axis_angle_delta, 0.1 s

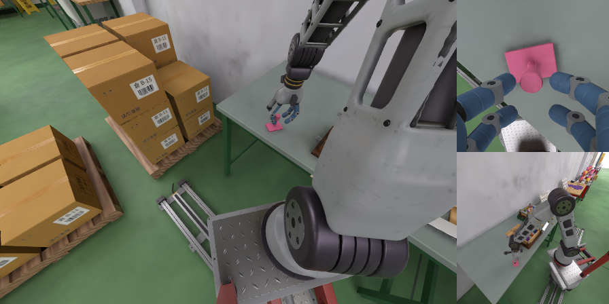R 704 -130 76, 0 0 -100, -12 -99 0, 32, tips 19 -23 147, 18 24 147, -18 24 147, -18 -24 147. Base. Camera 292 175 519, 54 -12 -83, -21 -98 0

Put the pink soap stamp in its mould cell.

position: 0.0 0.0 -0.6; rotation: -0.01 0.00 1.00 0.4; gripper: 1.4; thumb: 0.0 0.8 0.0; index: 0.0 -0.8 0.0; middle: 0.0 -0.8 -0.1; ring: 0.0 0.8 -0.1
